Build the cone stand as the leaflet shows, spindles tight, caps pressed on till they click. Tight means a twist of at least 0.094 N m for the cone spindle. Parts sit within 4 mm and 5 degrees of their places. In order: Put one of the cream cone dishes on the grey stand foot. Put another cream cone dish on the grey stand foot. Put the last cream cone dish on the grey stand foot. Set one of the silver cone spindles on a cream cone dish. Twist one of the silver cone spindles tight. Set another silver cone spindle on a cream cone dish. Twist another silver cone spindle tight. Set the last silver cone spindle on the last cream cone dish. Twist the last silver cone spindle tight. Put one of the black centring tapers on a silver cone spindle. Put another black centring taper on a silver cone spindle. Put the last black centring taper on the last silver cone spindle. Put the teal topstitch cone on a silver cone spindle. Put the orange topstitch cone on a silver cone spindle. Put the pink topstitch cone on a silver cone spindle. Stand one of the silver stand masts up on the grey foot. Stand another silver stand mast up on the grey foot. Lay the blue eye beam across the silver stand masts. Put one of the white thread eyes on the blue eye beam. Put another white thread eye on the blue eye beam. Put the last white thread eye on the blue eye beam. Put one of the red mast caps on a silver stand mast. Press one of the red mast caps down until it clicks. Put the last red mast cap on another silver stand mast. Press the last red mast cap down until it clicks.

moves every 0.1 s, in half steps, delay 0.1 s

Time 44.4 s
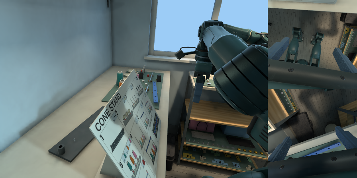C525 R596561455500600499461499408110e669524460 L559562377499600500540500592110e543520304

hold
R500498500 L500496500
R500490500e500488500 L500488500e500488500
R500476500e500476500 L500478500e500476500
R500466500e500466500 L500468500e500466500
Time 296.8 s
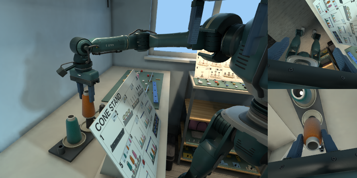C525 R452579392500600500413500549044e509525440 L538512327500600500455500589110e584470268

R501552501
R500548500
R500536500
R501526499500500500511
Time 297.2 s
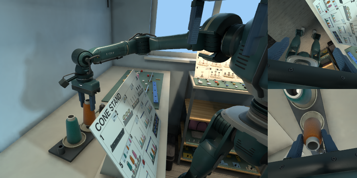C525 R452590393500600500413500549044e510529439 L538512327500600500455500589110e584470268

R501512499
hold
hold
hold
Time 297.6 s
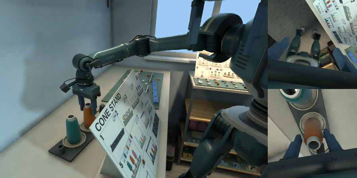C525 R452594392500600500413500549055e510531439 L538512327500600500455500589110e584470268

hold
R500476500
R502454507500500500509
R513444531
R527450560
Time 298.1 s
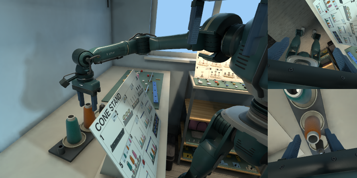C525 R452589393500600500413500549060e510529440 L538512327500600500455500589110e584470268

R538468580
R543486593
R546496598
R547498600
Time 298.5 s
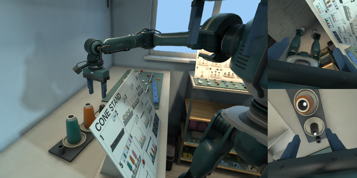C525 R460582411499600500413500549064e518525455 L538512327500600500455500589110e584470268

R547496597
R547496597
R546496598
R546496598
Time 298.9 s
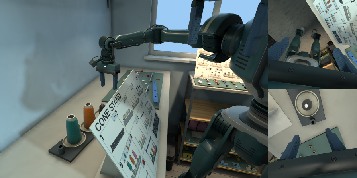C525 R471581432499600500413500549064e532520471 L538512327500600500455500589110e584470268

R547496600
R547496600
R546498598501500499500e567476531
R547498600e566480525
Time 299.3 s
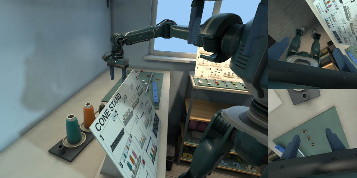C525 R481580454500600500413500549064e547513480 L538512327500600500455500589110e584470268

R547496597
R547496600
R547496600
R547496600
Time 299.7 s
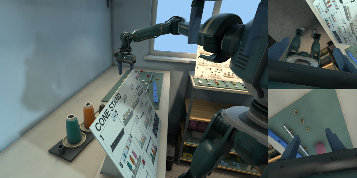C525 R491580475500600500413500549064e561508485 L538512327500600500455500589110e584470268

R548496598e546488506
R548496598500500497500e541496505
R545496593e533496503
R539500585e526498502
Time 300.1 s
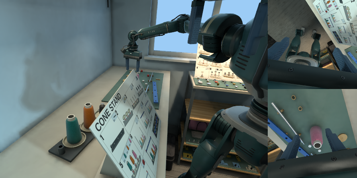C525 R501579496500600499413500549064e572506486 L538511327500600500455500589110e584470268

R528510561
R516518533
R506514514
R502506504
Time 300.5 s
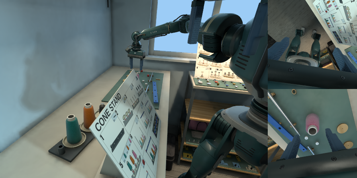C525 R506581507500600499413500549064e575506487 L538512327500600500455500589110e584470268

hold
hold
R498518496
R497536494
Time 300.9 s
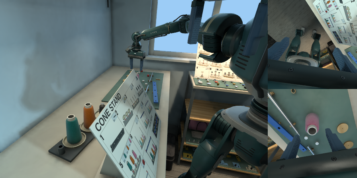C525 R506582507500600500413500549064e575506487 L538512327500600500455500589110e584470268

R497548494
R499552499
R500546500
R499536499
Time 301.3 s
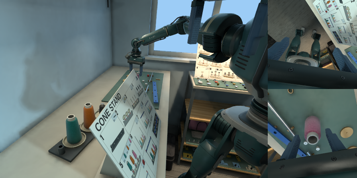C525 R506592506500600500413500550064e572507487 L538512327500600500455500589110e584470268

R500520500
hold
hold
R500498500500498500468
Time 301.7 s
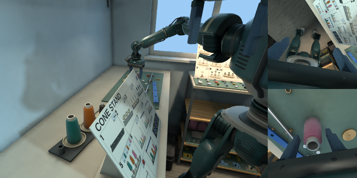C525 R506596506500600500413500550064e570508486 L538512327500600500455500589110e584470268

hold
hold
hold
hold
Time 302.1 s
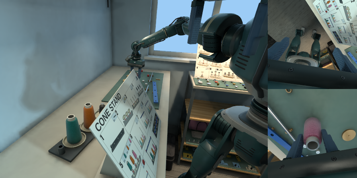C525 R506596506500600500413500549044e570508487 L538512327500600500455500589110e584470268

hold
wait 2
R495484487
R486468471e510500501
R472464442
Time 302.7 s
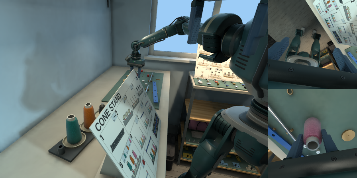C525 R505594504500600500413500549043e570508487 L538512327500600499455500589110e584470268

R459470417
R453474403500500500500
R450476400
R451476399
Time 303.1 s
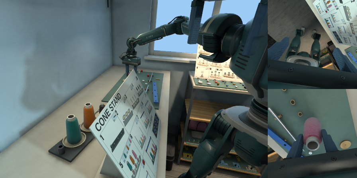C525 R496587487500600500413500549043e568508486 L538512327500600500455500589110e584470268

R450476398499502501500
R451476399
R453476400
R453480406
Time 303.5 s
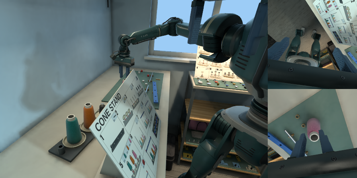C525 R486582465500600500413500550032e558510484 L538512327500600499455500589110e584470268

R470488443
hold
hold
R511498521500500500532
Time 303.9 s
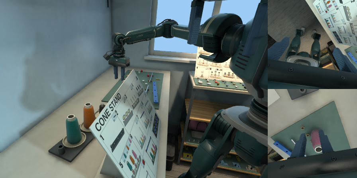C525 R481580455500600500413501549032e550513481 L538512327500600500455500589110e584470268

R522496544
R533496565
R537496575
R530506560
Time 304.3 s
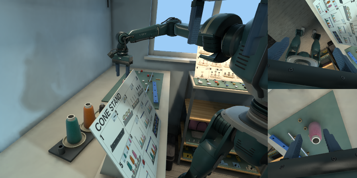C525 R486579465500600500413500550057e555510483 L538512327500600500455500589110e584470268

R517518535
R506516514501498501500
hold
hold
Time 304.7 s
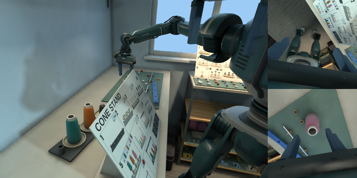C525 R489582472500600500413500549064e561508485 L538512327500600500455500589110e584470268

hold
R499518499
R497538497
R499550499
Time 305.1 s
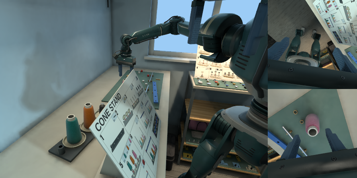C525 R489584472500600500413500549064e560508485 L538512327500600500455500589110e584470268

R500550500
R500546500
R500536500
R500520500
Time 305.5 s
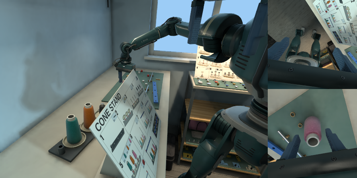C525 R489594472500600500413500549064e557509484 L538512327500600500455500589110e584470268

hold
R500500500
R500500500500500500468
hold
hold
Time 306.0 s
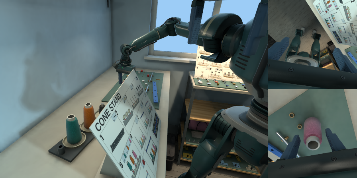C525 R489596472500600500413499549061e556510484 L538512327500600500455500589110e584470268

hold
hold
hold
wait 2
R500478497
